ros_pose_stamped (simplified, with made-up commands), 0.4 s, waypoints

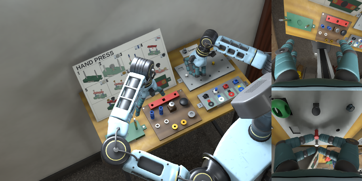R 550 -211 13, 9 36 -93, -97 24 0, 8, tips 19 -12 108, 19 12 108, -19 10 108, -19 -10 108. L 466 120 244, 0 0 -100, 0 -100 0, 112, tips 19 66 131, 19 -66 131, -19 -66 131, -19 66 131. Base. Camera -139 514 1458, 47 -27 -84, -64 -77 -11
right_pose: {position: {x: 0.5502, y: -0.2106, z: 0.0128}, orientation: {x: -0.604, y: 0.774, z: 0.116, w: 0.150}}
right_gripper: {position: 0.0079}
right_thumb: {thumb_x: 0.0186, thumb_y: -0.0123, thumb_z: 0.1083}
right_index: {index_x: 0.0186, index_y: 0.0118, index_z: 0.1085}
right_middle: {middle_x: -0.0186, middle_y: 0.0103, middle_z: 0.1079}
right_ring: {ring_x: -0.0186, ring_y: -0.0105, ring_z: 0.1076}
left_pose: {position: {x: 0.4656, y: 0.1203, z: 0.2437}, orientation: {x: -1.000, y: -0.001, z: 0.001, w: 0.000}}
left_gripper: {position: 0.1117}
left_thumb: {thumb_x: 0.0186, thumb_y: 0.0661, thumb_z: 0.1310}
left_index: {index_x: 0.0186, index_y: -0.0661, index_z: 0.1310}
left_middle: {middle_x: -0.0186, middle_y: -0.0661, middle_z: 0.1310}
left_ring: {ring_x: -0.0186, ring_y: 0.0661, ring_z: 0.1310}
base: {forward: 0.0000, left: 0.0000, turn_left: 0.000}

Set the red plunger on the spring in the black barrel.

right_pose: {position: {x: 0.5138, y: -0.1929, z: 0.0387}, orientation: {x: -0.604, y: 0.774, z: 0.116, w: 0.150}}
right_gripper: {position: 0.0046}
right_thumb: {thumb_x: 0.0186, thumb_y: -0.0118, thumb_z: 0.1077}
right_index: {index_x: 0.0186, index_y: 0.0096, index_z: 0.1070}
right_middle: {middle_x: -0.0186, middle_y: 0.0104, middle_z: 0.1078}
right_ring: {ring_x: -0.0186, ring_y: -0.0096, ring_z: 0.1074}
left_pose: {position: {x: 0.4658, y: 0.1202, z: 0.2436}, orientation: {x: -1.000, y: -0.001, z: 0.000, w: 0.000}}
base: {forward: -0.0001, left: 0.0000, turn_left: 0.000}
